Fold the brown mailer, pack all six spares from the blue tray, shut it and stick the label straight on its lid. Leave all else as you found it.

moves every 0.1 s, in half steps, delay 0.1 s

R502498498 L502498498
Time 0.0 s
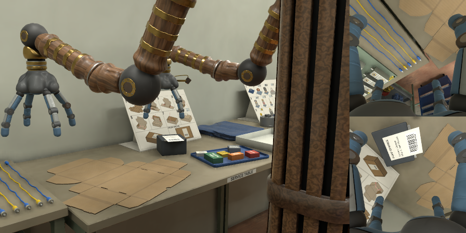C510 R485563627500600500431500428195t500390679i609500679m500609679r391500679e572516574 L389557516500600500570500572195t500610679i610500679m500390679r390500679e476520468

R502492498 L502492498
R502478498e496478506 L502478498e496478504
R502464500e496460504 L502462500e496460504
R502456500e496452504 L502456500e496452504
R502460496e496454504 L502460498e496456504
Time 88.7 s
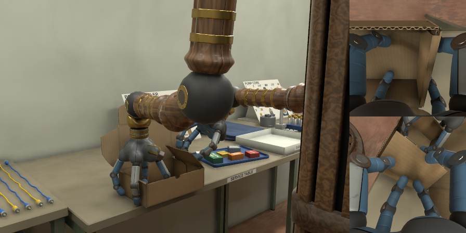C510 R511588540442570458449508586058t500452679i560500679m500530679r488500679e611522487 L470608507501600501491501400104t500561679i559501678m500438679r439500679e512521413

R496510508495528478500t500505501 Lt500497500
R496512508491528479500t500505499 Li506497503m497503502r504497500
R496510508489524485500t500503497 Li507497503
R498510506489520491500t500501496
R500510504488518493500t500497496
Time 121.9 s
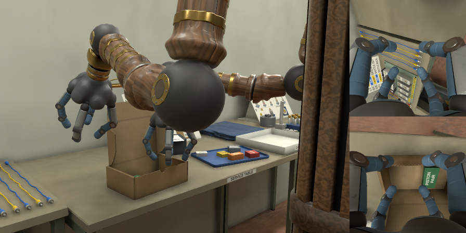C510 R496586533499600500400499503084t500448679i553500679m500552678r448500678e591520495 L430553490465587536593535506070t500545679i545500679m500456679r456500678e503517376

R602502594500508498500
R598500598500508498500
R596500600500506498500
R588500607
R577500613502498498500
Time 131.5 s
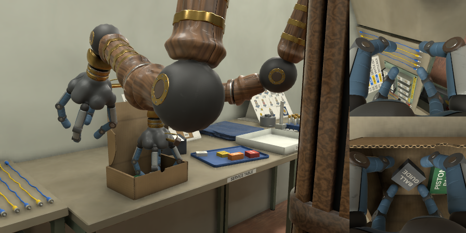C510 R481607542500600500400500502083t500448679i551500678m500550678r449500678e576515505 L430553490465587536593535506070t500545679i545500679m500456679r456500678e503517376

Ri505501500m501507500
Ri504501501r498500501
Rm501503501r498500501
hold
hold
R502476496m501500500
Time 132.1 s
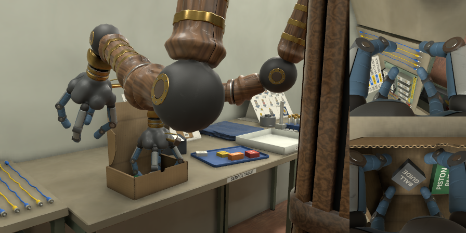C510 R481607542500600500400500502096t500443678i558500679m500559679r443500679e576515505 L430553490465587536593535506070t500545679i545500679m500456679r456500678e503517376

R498436492i500501500r501500500
R505412484i499500500m500498500
R518410471i498500500
R547430459
R581464451
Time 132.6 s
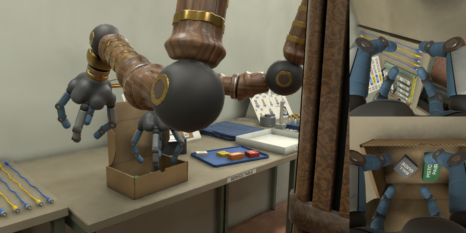C510 R483589537499600500400499501095t500443678i558500679m500558679r444500679e580517502 L430553490465587536593535506070t500545679i545500679m500456679r456500678e503517376

R601490480500504500500
R604498536500506500500
R601500580498508498500
R598502596498508498500
R598502596500506498500
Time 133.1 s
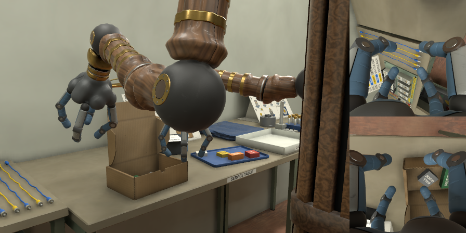C510 R509586544499600500400499506094t500443678i557500679m500557679r444500679e598521491 L430553490465587536593535506070t500545679i545500679m500456679r456500678e503517377

R596502596
R594500596502496498500
R592500600502488498500
R588502603500484498500
R586502603500484498500
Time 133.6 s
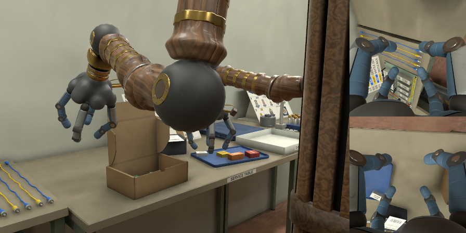C510 R534586571499600499400499502094t500443678i557500679m500557679r444500679e603522492 L430553490465587536593535506070t500545679i545500679m500456679r456500678e503517376

R586502603502484498500
R586500603502484498500
R588502601502484498500
R586504599502484500500
R569524580502488500500
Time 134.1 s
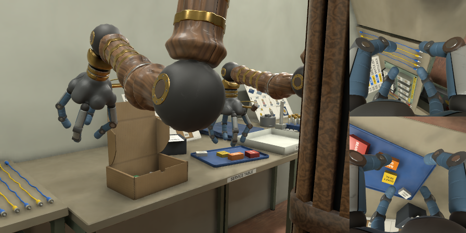C510 R557587599500600499401499486094t500443678i557500679m500557679r444500679e599520503 L430553491465587536593535506070t500545679i545500679m500456679r456500678e503517376

R541554547502494498500
R517556517
R504528502504498498500
hold
hold
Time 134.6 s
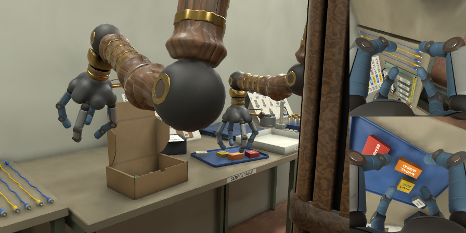C510 R564597608500600499402500480094t500443678i557500679m500557679r444500679e598518510 L430553491465587536593535506070t500545679i545500679m500456679r456500678e503517376

hold
hold
hold
R500502500
hold
hold
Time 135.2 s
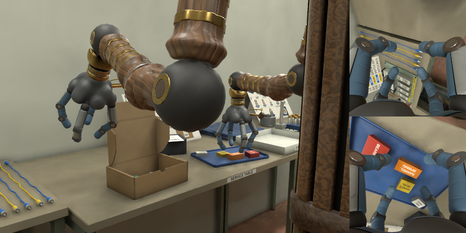C510 R564597608500600500402500481094t500443678i557500679m500557679r444500679e598519510 L430553491465587536593535506070t500545679i545500679m500456679r456500678e503517376

R500498498
hold
R500500498t500501501i497500500m500497500r503500500
R500516498t500507501i491500500m500492500r509500500
R500534498t500511501i487500500m500487500r513500500
R502540500t500513500i487500500m500487500r513500500
R502534500t500513500i487500500m500487500r513500500
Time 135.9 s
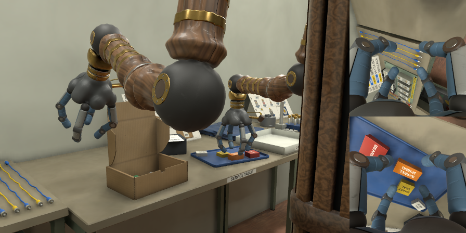C510 R564601608500600500402500481081t500450679i549500679m500550679r451500679e598518510 L430553491465587536593535506070t500545679i545500679m500456679r456500678e503517376

R502520498t500514499i487500499m500487499r513500499
R500508498t500500499i487500499m500499499r513500499
Ri487500500r513500500
R500506498i488500500r512500500
Ri488500500r512500500
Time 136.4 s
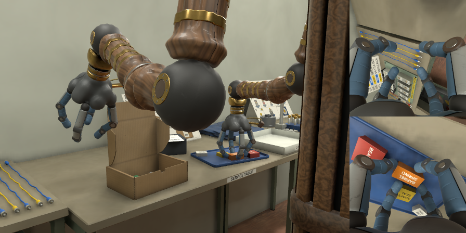C510 R564606608500600500402500481066t500457679i530500679m501543679r471500679e597518511 L430553491465587536593535506070t500545679i545500679m500456679r456500678e503517376

Rt500510497i491500494m500487496r509500494
Rt500520493i481499486m500473489r519500486
R502498498t500527488i470499477m500463482r529500477
Rt500525488i472499480r528500480
Ri473499482m501465483
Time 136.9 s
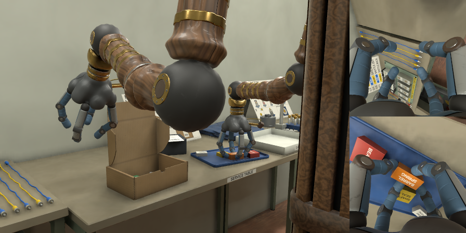C510 R564607608500600500402500481061t500460678i523501677m500540678r478500677e597518511 L430553491465587536593535506070t500545679i545500679m500456679r456500678e503517376

hold
R500494498t500524489r527499482
R500466498
R500434498
R502420498
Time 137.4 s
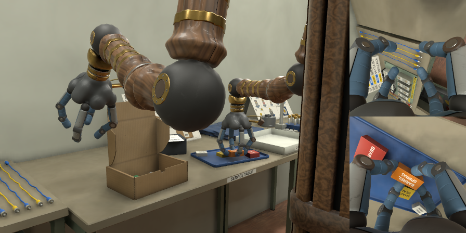C510 R564602609500600500402500481060t500460678i522501677m500540678r478500677e598518511 L430553491465587536593535506070t500545679i545500679m500456679r456500678e503517376

R502422498
R500448498
R500480500
hold
hold
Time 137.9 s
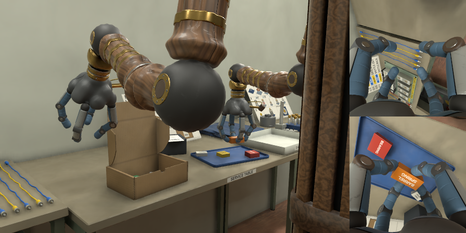C510 R564589608500600500402500481060t500460678i522501677m500540678r478500677e598519509 L430553491465587536593535506070t500545679i545500679m500456679r456500678e503517376

R465496456500508500500
R429490414500514500500
R414488395500516500500i474499483
R414488395500516500500
R414490397498516500500
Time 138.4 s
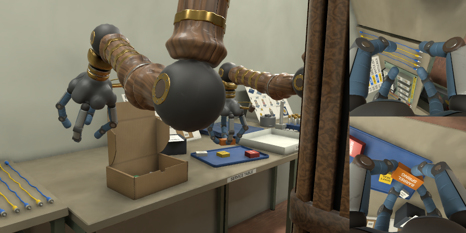C510 R549587591500600500400500491060t500460678i522501677m500540678r478500677e600520501 L430553491465587536593535506070t500545679i545500679m500456679r456500678e503517376

R414490399498516502500
R414490401498516502500
R416492399498516502500
R414492399498512502500
R412492401498508502500t500525488m502465482r526500482
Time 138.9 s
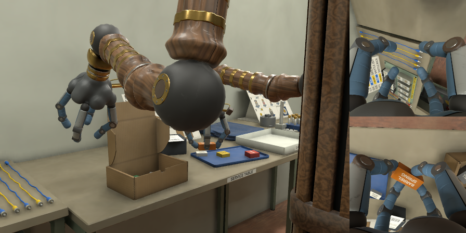C510 R526585564500600500400500506060t500460678i522501677m500540678r478500677e602521493 L430553491465587536593535506070t500545679i545500679m500456679r456500678e503517377

R410494404498502500500
R409498406498494500500
R407498408500492502500
R409498414500492502500
R409498454498492502500i475499484r526499483
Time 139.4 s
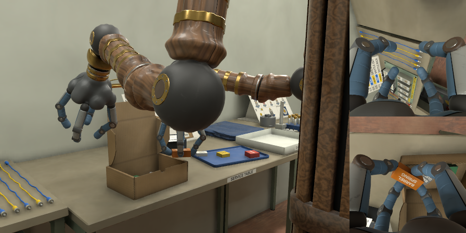C510 R500584538501600501400501505060t500460678i522501677m500540678r478501677e595521493 L430553491465587536593535506070t500545679i545500679m500456679r456500678e503517376

R414504499
R428522532
R447542545
R474554534
R493556516
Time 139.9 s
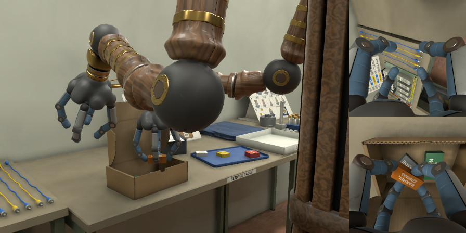C510 R480591540502600500400502502060t500460678i522501677m500540678r478500677e578516503 L430553491465587536593535506070t500545679i545500679m500456679r456500678e503517376

R504548504
R506536502
R504520502
hold
hold
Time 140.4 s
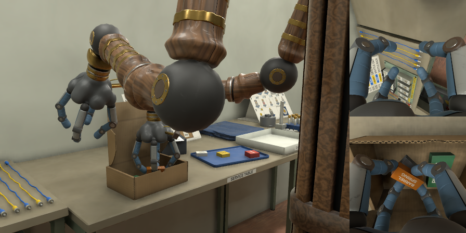C510 R480601541501600500400501502060t500460678i522501677m500540678r478500677e576515504 L430553490465587536593535506070t500545679i545500679m500456679r456500678e503517376

hold
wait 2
R504498500
R506498500
hold
Ri476498485m503464482r525499484
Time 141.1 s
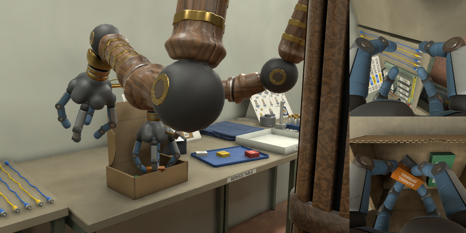C510 R480601541500600500400500502060t500460678i522501677m500540677r478500677e576515504 L430553490465587536593535506070t500545679i545500679m500456679r456500678e503517376

hold
hold
R502500498t500513495i487499493m501481493r513500493
R502502498t500501500i499500500m500499500r500500501
Rt500499500i501500500m500501500r499500500
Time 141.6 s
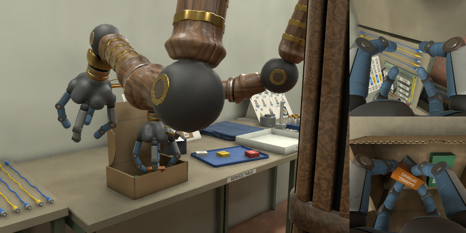C510 R480602541500600500400500502061t500459678i523500677m500540678r478500677e576515504 L430553490465587536593535506070t500545679i545500679m500456679r456500678e503517376

Rt500499500i501500500m500501500r499500500
Rt500499499i501500499m500501499r498500499
Rt500498499i502500499m500502499r498500499
Rt500491500i515500500m500509500r486500500
Rt500490501i520500501m500509501r480500501
Rt500495501i518500502m500506501r481500502
